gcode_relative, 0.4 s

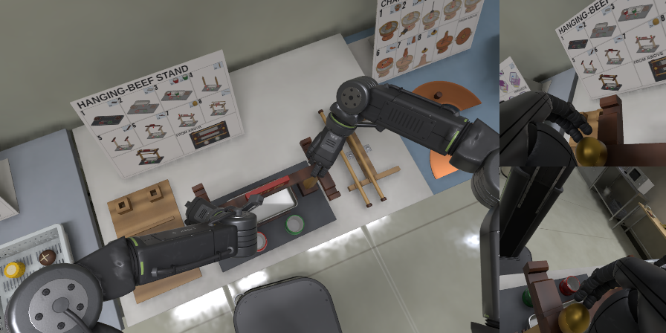R 515 -137 268, 0 1 -100, -70 71 1, 36, tips 12 15 104, 19 64 105, 5 64 105, -8 34 55, -18 33 50. L 465 159 268, 0 0 -100, -71 -70 0, 36, tips 13 -15 105, 20 -63 105, 6 -64 105, -8 -34 56, -18 -33 50. Base. Camera 329 95 1047, 27 -7 -96, -25 -97 0

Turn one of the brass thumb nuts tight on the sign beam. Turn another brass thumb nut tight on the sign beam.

T1 G91 G1 X0.3 Y-0.4 Z-0.2 A0.0 B0.0 C0.0 S30.1
T1 M100 (thumb) 0.1 5.6 0.0
T1 M100 (index) 0.0 -4.1 0.0
T1 M100 (middle) 0.0 -5.1 0.0
T2 G91 G1 X0.3 Y-0.4 Z-0.1 A0.0 B0.0 C0.0 S29.4
T2 M100 (thumb) 0.0 -5.2 0.0
T2 M100 (index) 0.0 4.9 0.0
T2 M100 (middle) 0.0 4.9 0.0
